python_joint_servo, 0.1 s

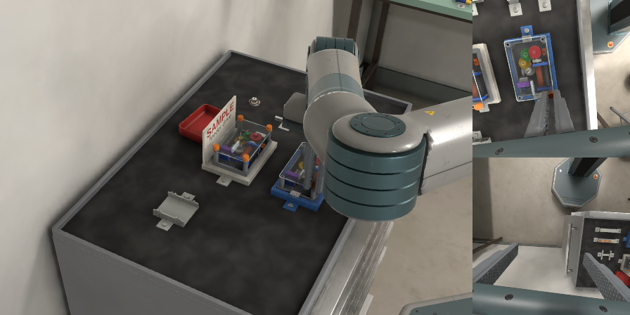R joints -42 137 78 106 -50 101 -117, 472 -224 416, 0 0 -100, 0 100 0, 128. L joints 109 67 -119 133 -92 77 -21, 433 343 57, 0 0 -100, -100 -8 0, 10. Torso joints 790. Base. Camera 121 1153 858, 38 -65 -66, -85 -53 3
right.servo_j([-0.727, 2.398, 1.357, 1.852, -0.879, 1.758, -2.034])
right.gripper.move(0.128)
left.servo_j([1.909, 1.171, -2.073, 2.322, -1.608, 1.344, -0.364])
left.gripper.move(0.010)
torso.move(0.790)
base.move(0.000, 0.000, 0.000)

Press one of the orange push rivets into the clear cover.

right.servo_j([-0.725, 2.397, 1.358, 1.855, -0.878, 1.758, -2.032])
left.servo_j([1.912, 1.174, -2.071, 2.326, -1.607, 1.348, -0.363])
left.gripper.move(0.000)
base.move(0.000, 0.000, 0.001)
